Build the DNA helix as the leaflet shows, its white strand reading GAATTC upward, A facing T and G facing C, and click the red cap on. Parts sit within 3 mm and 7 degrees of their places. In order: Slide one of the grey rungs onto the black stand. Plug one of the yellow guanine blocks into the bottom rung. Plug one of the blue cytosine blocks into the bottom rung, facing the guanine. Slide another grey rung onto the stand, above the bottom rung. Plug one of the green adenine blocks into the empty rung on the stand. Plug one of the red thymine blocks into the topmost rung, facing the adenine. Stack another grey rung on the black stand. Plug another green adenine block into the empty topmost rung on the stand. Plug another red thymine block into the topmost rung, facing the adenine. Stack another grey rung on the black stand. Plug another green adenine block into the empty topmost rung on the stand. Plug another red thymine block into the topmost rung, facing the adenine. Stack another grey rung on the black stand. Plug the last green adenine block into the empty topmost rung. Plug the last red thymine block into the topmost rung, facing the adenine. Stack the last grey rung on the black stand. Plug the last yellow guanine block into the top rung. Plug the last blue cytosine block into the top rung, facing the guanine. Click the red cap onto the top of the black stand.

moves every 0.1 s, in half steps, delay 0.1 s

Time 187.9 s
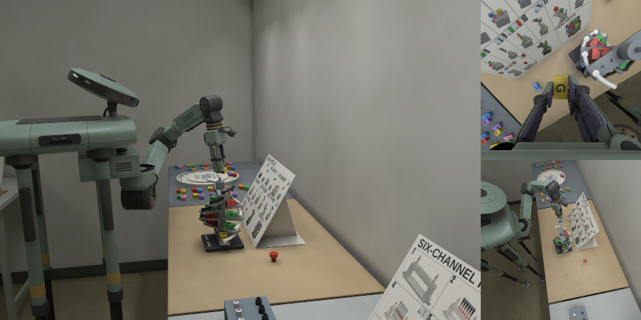C512 R476595659512599494450500413023e410578720

R505460387498566500500
R505468385498568500500
R503478385498566500500
R502496391498562500500e600502442
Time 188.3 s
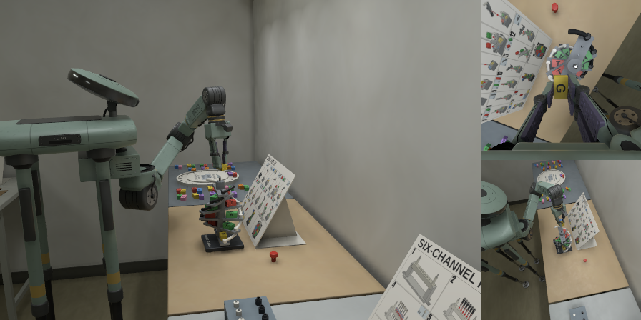C512 R478587634507599488414500448023e431572710

R502516407498552498500e589516450
R503532439498534498500e559522471
R501538470498516500500
R501526490
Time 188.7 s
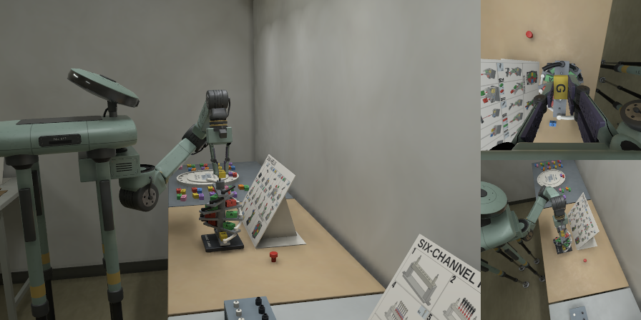C512 R478591617503599486402500479023e449574700

hold
hold
hold
R498514502500502498500
R498530502498504498500
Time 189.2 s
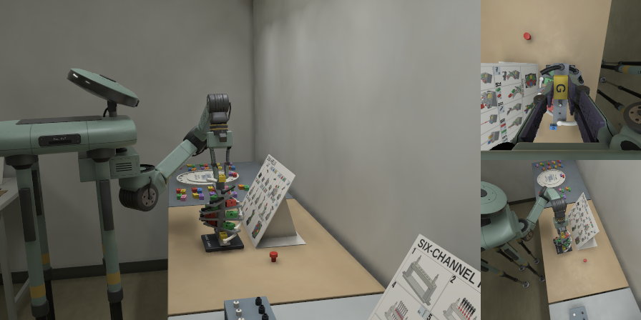C512 R478593617503599486402500479023e450575700

R500534502
R500530502500502500500
R500520500
R500514500
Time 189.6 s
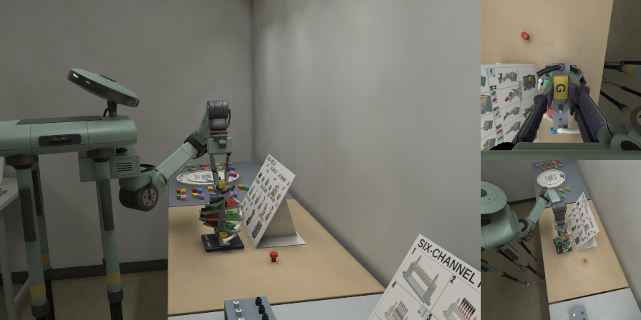C512 R478599617503599485402500482023e450580703

R500510500
R500510500
R500508500
R500506500
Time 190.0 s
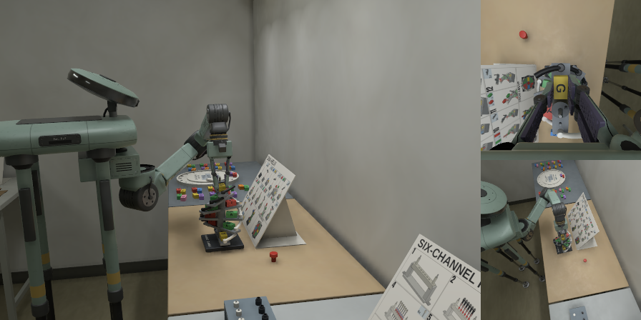C512 R478602617503599485402500482023e451581703

hold
hold
hold
R500500500500500500512
hold
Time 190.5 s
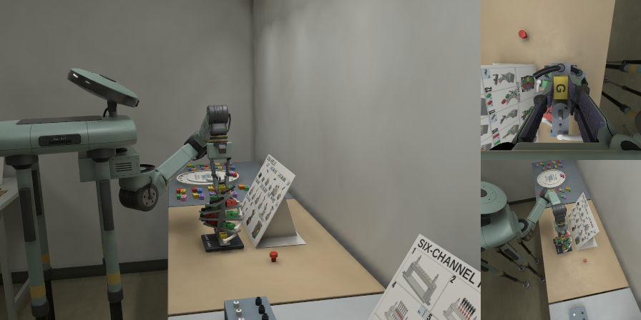C512 R478603617503599485402500482023e451581704

hold
hold
hold
hold
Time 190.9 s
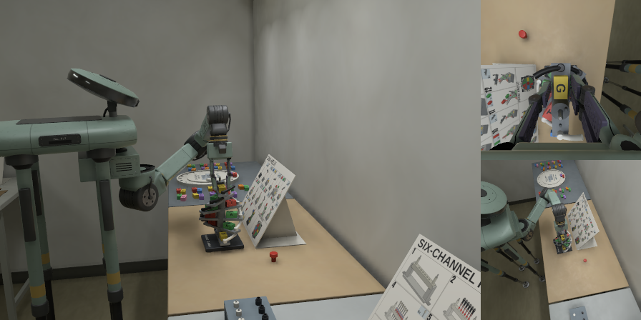C512 R478603617503599485402500482035e451581704

R500490500
R500472500
R499450508500496500500
R498434522500490500500
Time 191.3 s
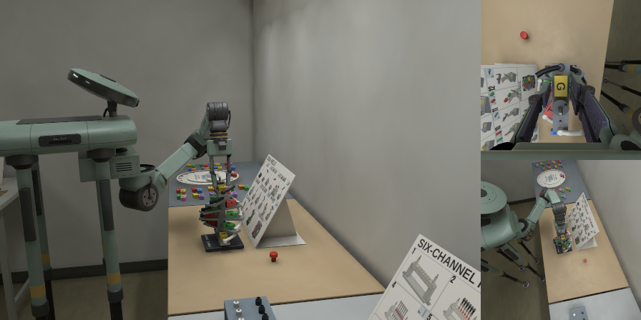C512 R478599617503599485402500482035e451580703

R496440551500478500500
R494464585502460502500
R494488609504448502500
R493506614504446502500
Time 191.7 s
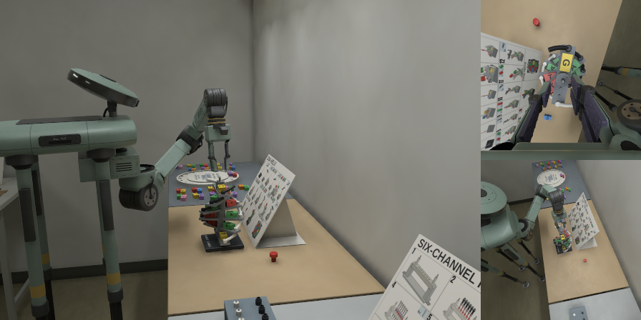C512 R477588631506599486408500461035e442575706

R493520614506446503500
R492532612507446505500e402510541
R494544605507450507500e395500530
R495556599507452507500e410508524
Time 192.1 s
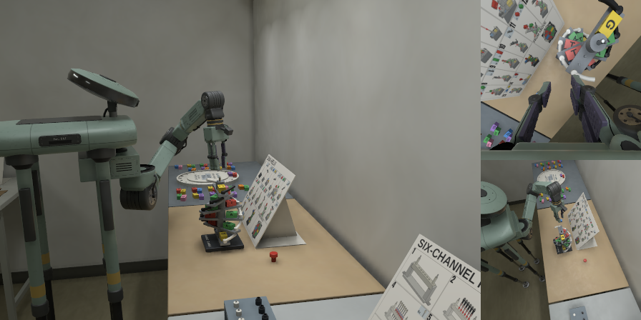C512 R475594655507599493431500427035e422578717

R496568591509454509500
R497580583507456511500
R497590577508456513500
R496590571508458515500
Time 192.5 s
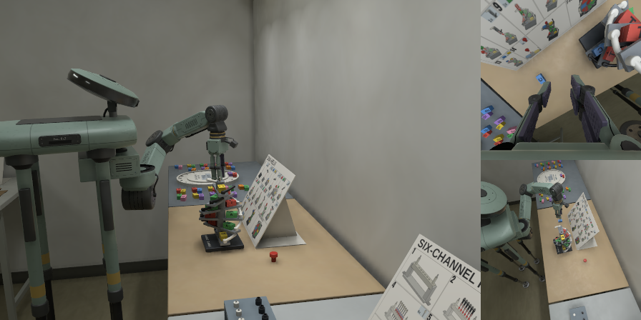C512 R474609674501600499460499409035e406582722

R498594569506458517500
R497594567504458518500e472496499
R497590563504458518500e475484495
R496580557504462514500
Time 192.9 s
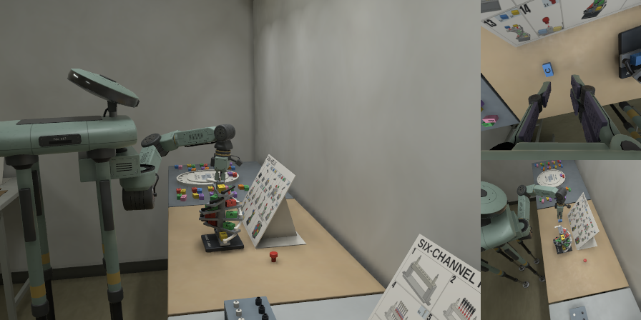C512 R473632691486599500494500400035e399585723

R497566543501472510500
R499550526501482508500
R499530512500490504500
hold
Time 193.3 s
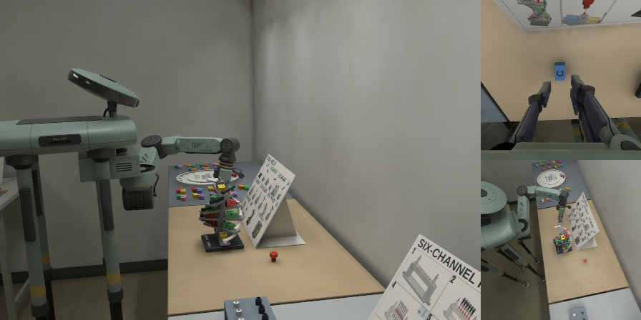C512 R472643697479598498510500400035e398587724

R500502502
hold
hold
R500518500
R500536500
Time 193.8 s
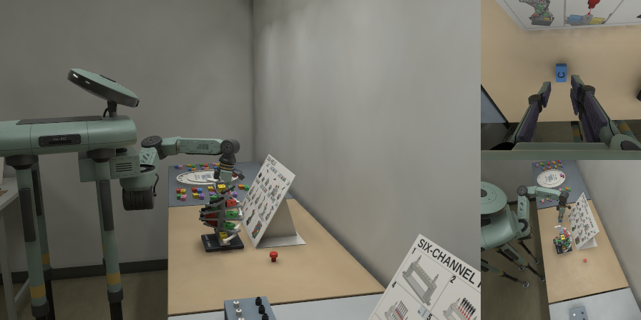C512 R472644697480598498510500401035e398588724

R500544498
R500542498500502500500
R500534500
R500528500
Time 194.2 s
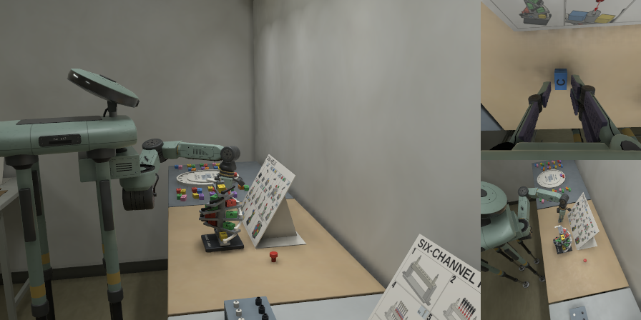C512 R472652697479598498510500400035e399592725

R500518500
R500510500
hold
hold
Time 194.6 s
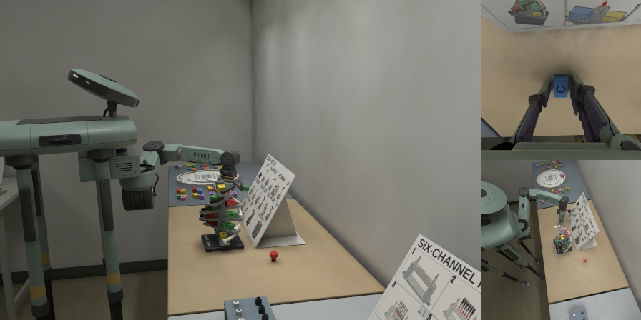C512 R472656697479598498509500400035e399594726

R500500500500500500465
hold
hold
hold
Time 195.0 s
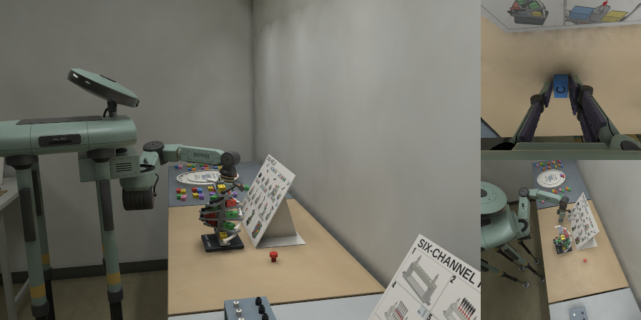C512 R472656697480598498509500400027e399594726

hold
hold
hold
hold
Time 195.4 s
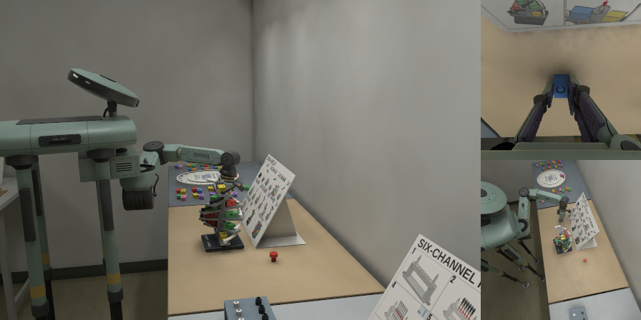C512 R472656697480598498509500400023e399594726

R500498500
R500484500
R500466500
R500450500
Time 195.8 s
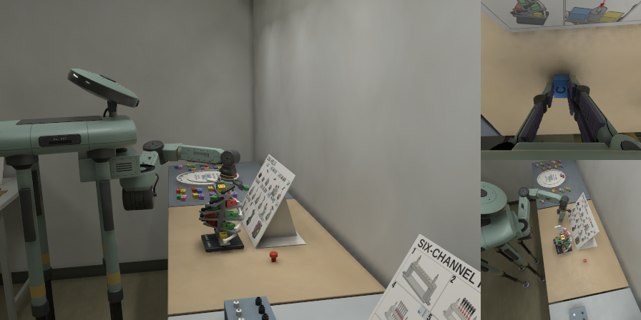C512 R472654697479598498509500400023e399593726

R500446500
R500466500
R500488500
hold
